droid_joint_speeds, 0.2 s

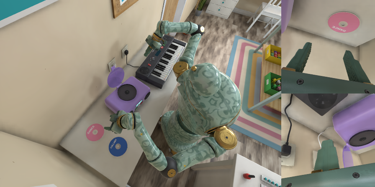R joints 83 139 -36 130 157 -80 12, 361 -427 993, 51 14 -85, -26 96 0, 0. L joints 100 12 -54 88 84 -102 59, 700 -18 919, 56 -39 -74, 57 82 0, 63. Torso joints 102. Camera 643 257 1640, -20 -49 -85, -96 28 6

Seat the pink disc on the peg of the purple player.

[0.00, 0.00, 0.00, 0.00, 0.00, 0.00, 0.00, 1.00, -0.14, -0.15, -0.03, -0.32, -0.32, 0.32, -0.32, 0.43, 0.000]
